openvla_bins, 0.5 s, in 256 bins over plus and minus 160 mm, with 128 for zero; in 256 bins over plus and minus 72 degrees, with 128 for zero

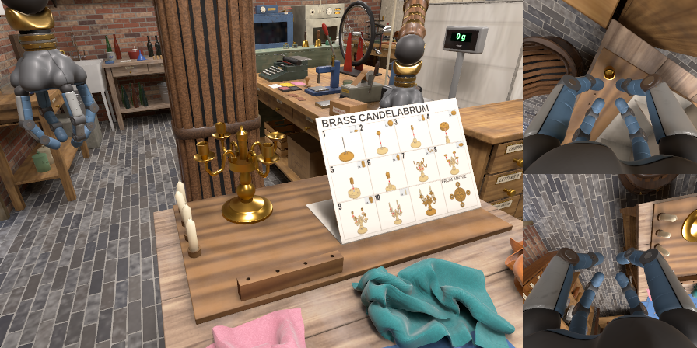R -420 -81 728, 4 90 44, 81 23 -54, 40, tips 0 -30 179, 30 0 179, 0 30 179, -30 0 179. L 437 -105 1084, 4 90 44, 100 -6 3, 38, tips 0 29 178, 29 0 179, 0 -29 179, -29 0 179. Base. Camera 515, -4 -90 -44

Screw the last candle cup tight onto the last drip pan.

128 128 128 128 128 128 53 128 128 128 128 128 128 128 128 128 128 128 128 139 159 156 128 128 128 50 128 128 128 128 128 128 128 128 128 128 128 128 128 128 128
